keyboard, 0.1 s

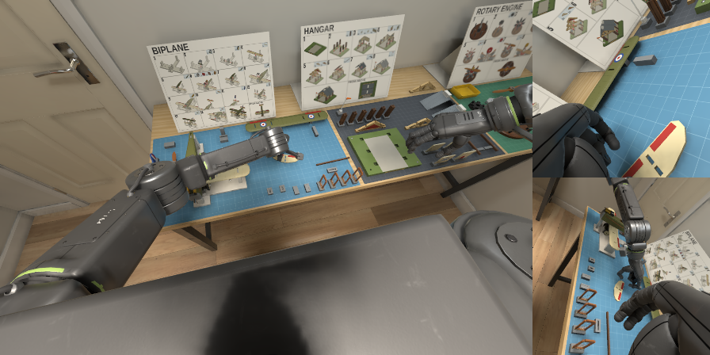R 383 379 274, 0 100 0, -95 0 30, 50, tips 13 8 104, 20 70 105, 5 70 105, -8 34 55, -18 33 50. L 57 588 418, 0 100 0, -27 0 -96, 18, tips 14 -18 91, 14 -61 92, 6 -36 62, -8 -33 55, -18 -33 50. Base. Head -12 62. Camera 1424, 0 88 47, 100 0 0

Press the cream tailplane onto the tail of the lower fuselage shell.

L> f1 z11
